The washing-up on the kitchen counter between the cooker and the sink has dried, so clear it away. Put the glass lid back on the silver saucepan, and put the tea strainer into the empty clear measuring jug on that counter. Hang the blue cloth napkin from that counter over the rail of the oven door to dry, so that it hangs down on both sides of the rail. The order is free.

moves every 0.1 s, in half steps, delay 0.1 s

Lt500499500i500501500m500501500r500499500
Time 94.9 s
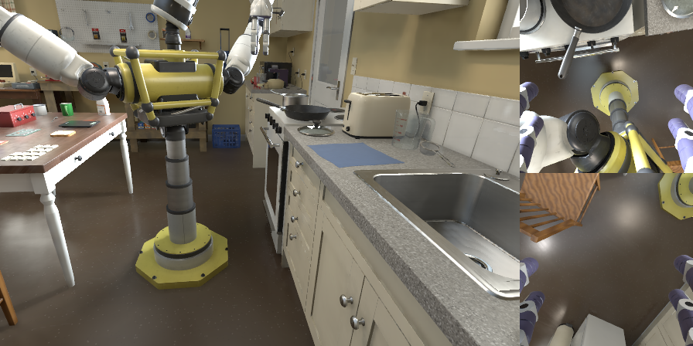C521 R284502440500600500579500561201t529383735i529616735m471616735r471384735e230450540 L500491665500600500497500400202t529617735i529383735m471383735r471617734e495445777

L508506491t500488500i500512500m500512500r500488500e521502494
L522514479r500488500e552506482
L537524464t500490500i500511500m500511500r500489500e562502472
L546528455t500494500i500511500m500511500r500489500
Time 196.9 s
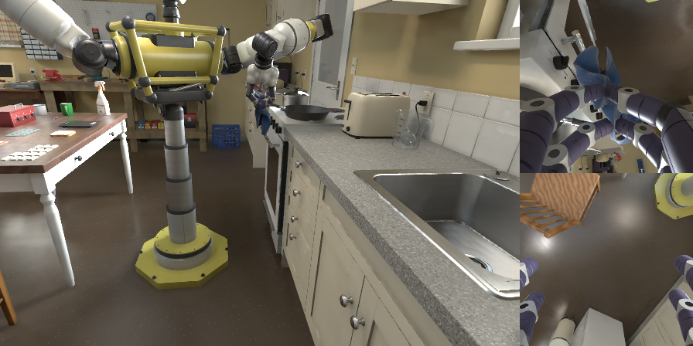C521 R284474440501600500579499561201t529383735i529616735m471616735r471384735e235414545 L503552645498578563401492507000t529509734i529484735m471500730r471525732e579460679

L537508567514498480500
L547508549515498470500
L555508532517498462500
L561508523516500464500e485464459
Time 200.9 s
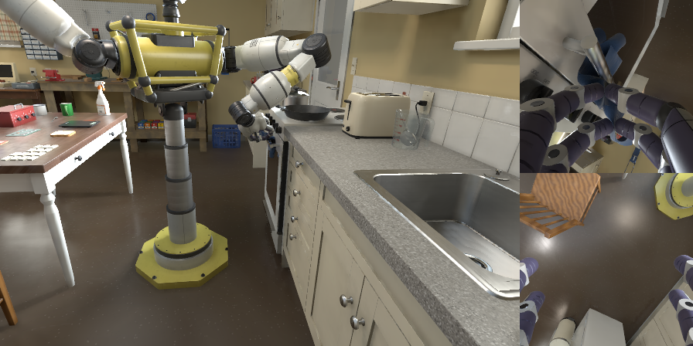C521 R284474440500600500579500561201t529383735i529616735m471616735r471384735e235414545 L508602666536548580412547511000t529509734i529485735m471500730r471525732e568489625

hold
L492508499500500502500
L482518499
L476526498499502504500
L476528498499502506500
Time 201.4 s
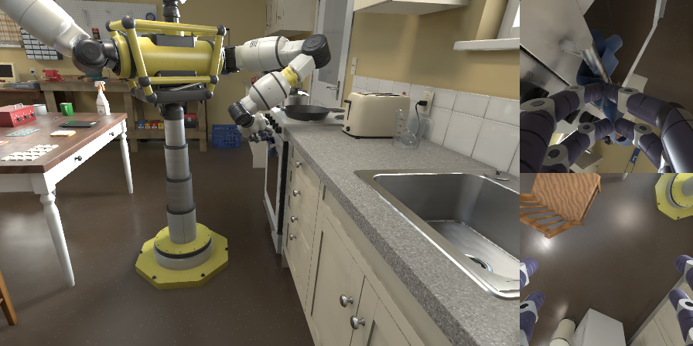C521 R284474440500600500579500561201t529383735i529616735m471616735r471384735e235414545 L506603665536549580412546511000t529509734i529485735m471500730r471525732e567491623

L482524499497500506500
L486520500497500506500
L492512501
L496506499498500502500
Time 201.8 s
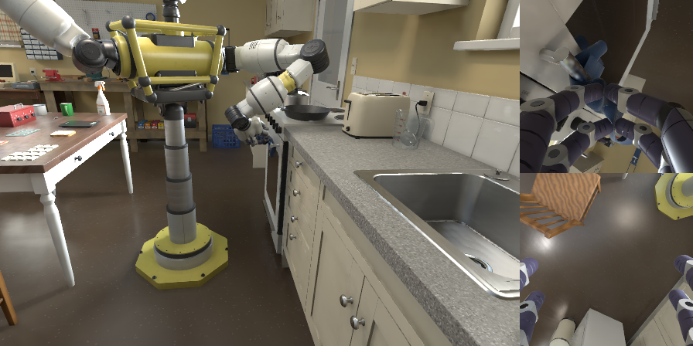C521 R284474440500600500579500561201t529383735i529616735m471616735r471384735e236414545 L502609665535550579411543512000t529509734i529485735m471500730r471525732e565496620

hold
hold
hold
hold
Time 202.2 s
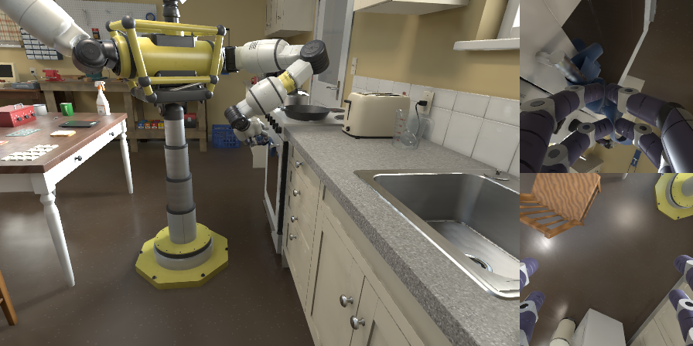C521 R284474440500600500579500561201t529383735i529616735m471616735r471384735e235414545 L502609665535551578411543512000t529509734i529485735m471500730r471525732e565497620

Li500529487m500516492r500482494
Lt500492495i500517492m500503497r500488497
Lt500510498i500498497m500483502r500498500
Lt500521500i500486499m500471504r500505502
Lt500521501i500482501m500470504r500509503
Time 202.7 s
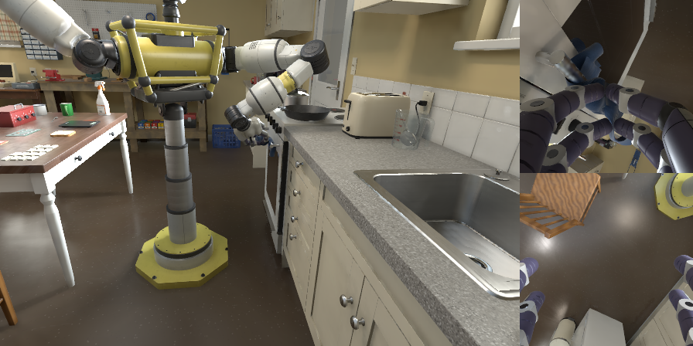C521 R284474440500600500579500561201t529383735i529616735m471616735r471384735e235414545 L502609665535551578410543512000t529511733i529486734m471496730r471523732e565497620

Li500486502m500482502r500507502
Lt500503501m500494501
hold
Lt500499500
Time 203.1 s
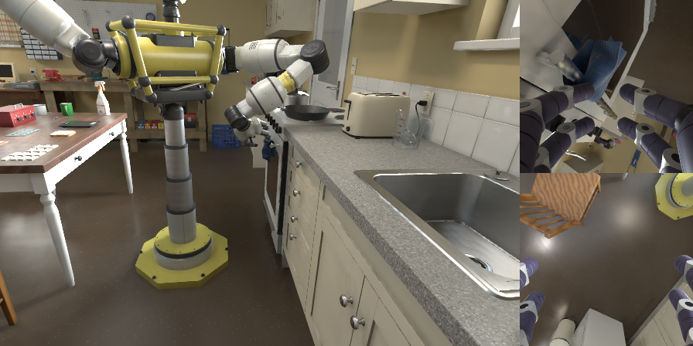C521 R284474440500600500579500561201t529383735i529616735m471616735r471384735e235414545 L502609665535551578410543512037t529532734i529469734m471469734r471531734e565497620

hold
hold
hold
L498500498
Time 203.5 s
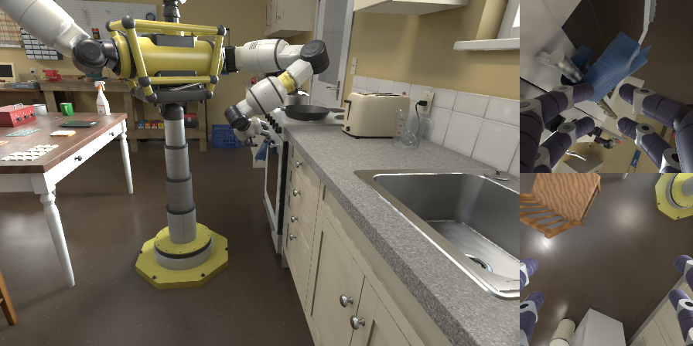C521 R284474440500600500579500561201t529383735i529616735m471616735r471384735e235414545 L502609665535551578410543512036t529531734i529469734m471469735r471531734e565497620

L493498483500500502500
L485496467
L481494456500498502500
L479496456500498502500
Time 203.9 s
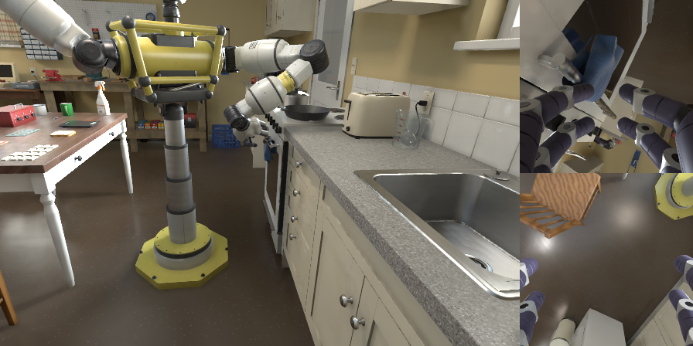C521 R284474440500600500579500561201t529383735i529616735m471616735r471384735e236414545 L500609661535552578410542512036t529531734i529469734m471469735r471531734e564496618

L480494452
L480492452498500502500
L479486444497500506500
L475480435497500508500
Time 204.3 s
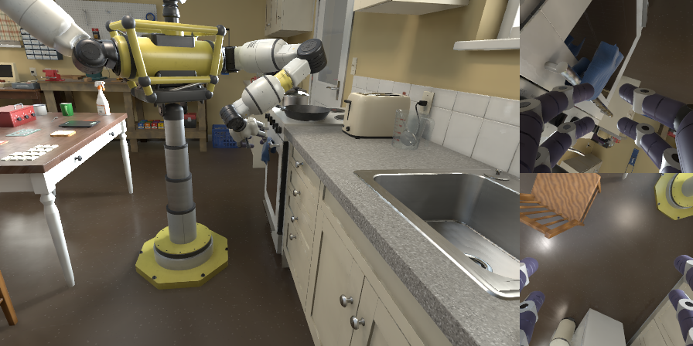C521 R284474440500600500579500561201t529383735i529616735m471616735r471384735e236414545 L496608652533553578410541511036t529531734i529469734m471469735r471531734e560496613

L472474424496498510500
L473474422496500510500
L474474427499500508500
L477476433499500508500
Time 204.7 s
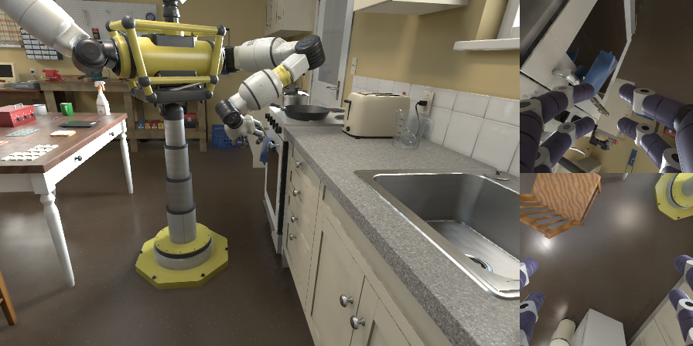C521 R284474440500600500579500561201t529383735i529616735m471616735r471384735e236414545 L490603636530557577407536510036t529531734i529469734m471469735r471531734e557492610

L484482451
L489490468497500504500
L494496485
hold
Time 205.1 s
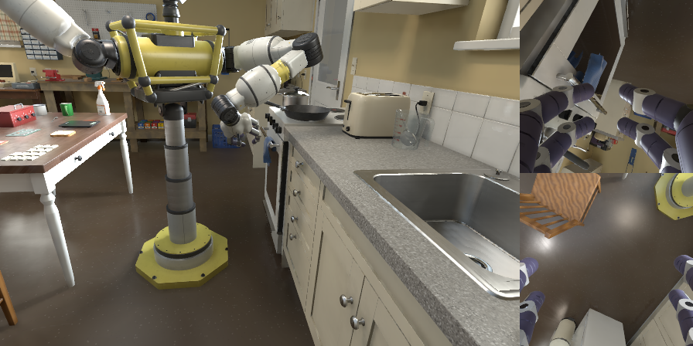C521 R284474440500600500579500561201t529383735i529616735m471616735r471384735e236414545 L486599625527559576406532509036t529531734i529469734m471469735r471531734e554490606

hold
hold
hold
hold
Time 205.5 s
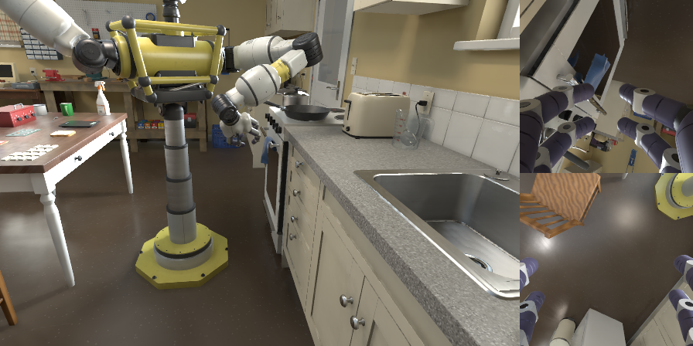C521 R284474440500600500579500561201t529383735i529616735m471616735r471384735e235414545 L486599624527559576406531509036t529531734i529469734m471469735r471531734e554489606

hold
hold
hold
hold
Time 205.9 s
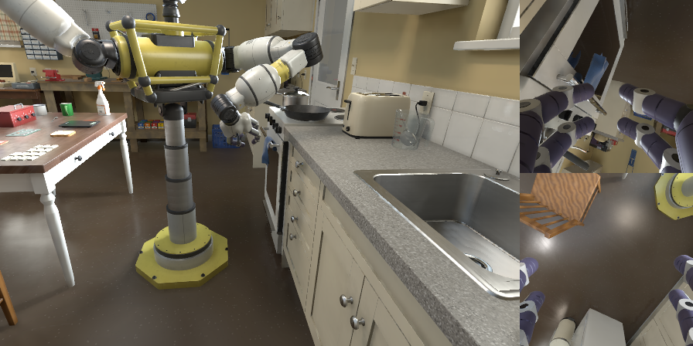C521 R284474440500600500579500561201t529383735i529616735m471616735r471384735e235414545 L486599624527559576406532509036t529531734i529469734m471469735r471531734e554489606

hold
L495498479500504502500t500506500i500494500m500494500r500507500e481478483
L490494454497510504500t500515500i500485500m500485500r500515500e456458462
L482490426495516505500e449464455
L479488409493520507500e451478457
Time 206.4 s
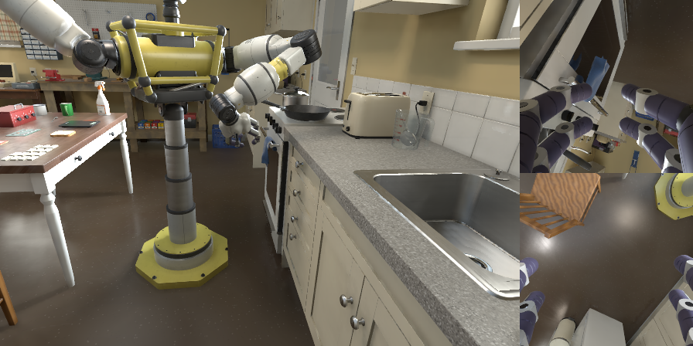C521 R284474440500600500579500561201t529383735i529616735m471616735r471384735e236414545 L485598620529560575405530512049t529538734i529463734m471463735r471537734e550485603

L479488399490522509500e450484459
L478486393490524509500e448488459
L476484388490526509500e436466457
L476486388490526509500e428452457
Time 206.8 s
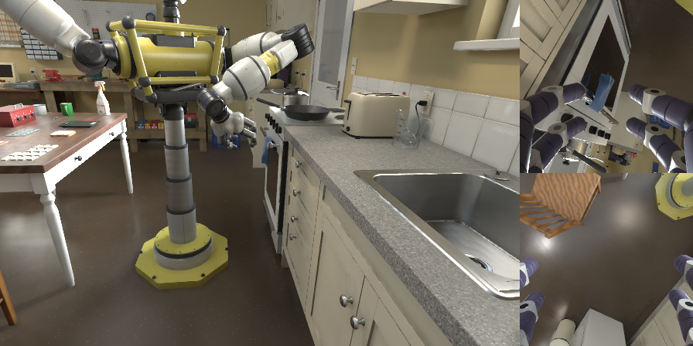C521 R284474440500600500579500561201t529383735i529616735m471616735r471384735e236414545 L481596599536565567407526525066t529546734i529454734m471454735r471545734e539482594

L479486387488528508500e435456465
L478488389488526508500e448478471
L478488389488526510500e454490474
L476488388488526510500
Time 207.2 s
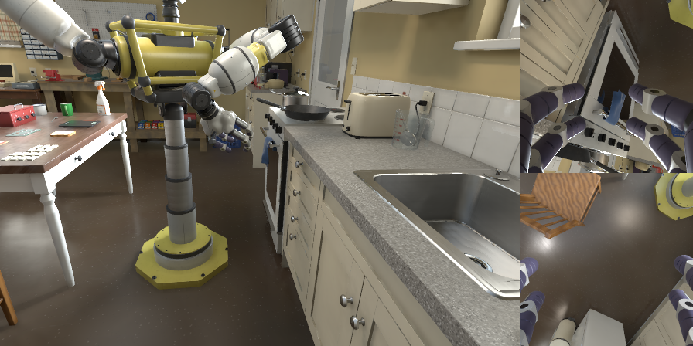C521 R284474440500600500579500561201t529383735i529616735m471616735r471384735e236414545 L476593575543571556411521541066t529546734i529454734m471454735r471546734e526475585

L476488388486528508500
L478490389486528508500
L480496389486528508500
L482504389486528510500e465502482
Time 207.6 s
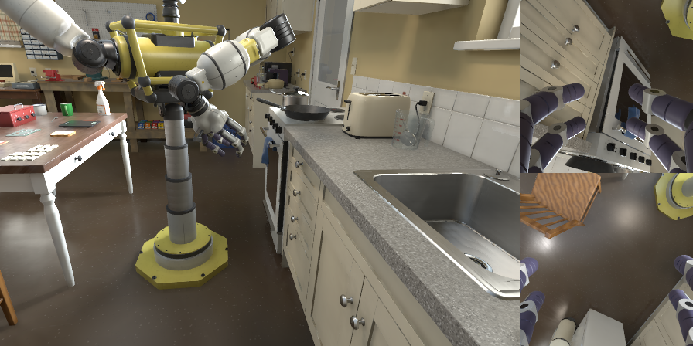C521 R284474440500600500579500561201t529383735i529616735m471616735r471384735e236414545 L472590551547577543418518555066t529546734i529454734m471454735r471546734e516475580

L482510391486528510500e463502481
L485516388486528510500e465508482
L485522388484528509500
L488530390482526511500
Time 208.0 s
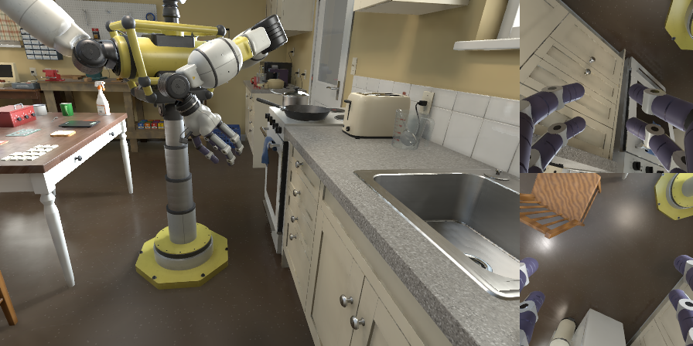C521 R284474440500600500579500561201t529383735i529616735m471616735r471384735e236414545 L468592527547583530428516568066t529546734i529454734m471454735r471546734e508477576

L490536395477514518500e514538498
L493542397469502525500e541544509
L499548398467496527500e546540514
L501556401465494528500
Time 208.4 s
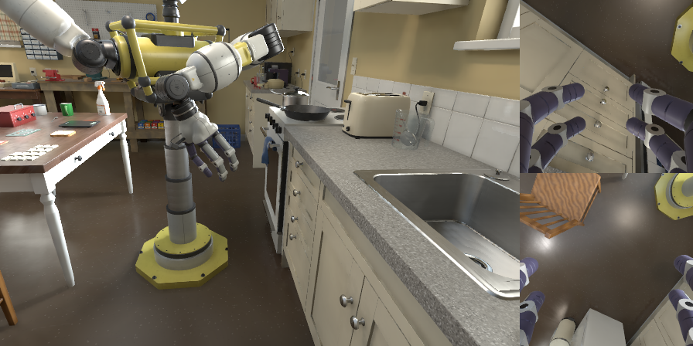C521 R284474440500600500579500561201t529383735i529616735m471616735r471384735e236414545 L465600504539591516433517572066t529546734i529454734m471454735r471546734e507486574

L500562405467496529500
L501568409467496529500
L502572415467494527500
L502578415467494527500e547564524
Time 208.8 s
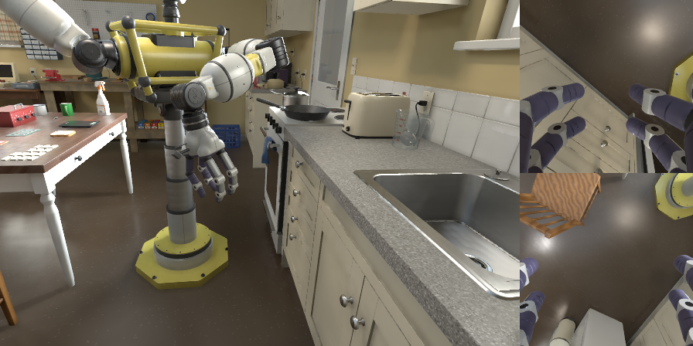C521 R284474440500600500579500561201t529383735i529616735m471616735r471384735e235414545 L464612483521598499426517565066t529546734i529454734m471454735r471546734e514497575

L504582416467494527500e539568521
L506582418467494527500e537574522
L505584422469494527500e534584526
L506582420467494527500e530588527
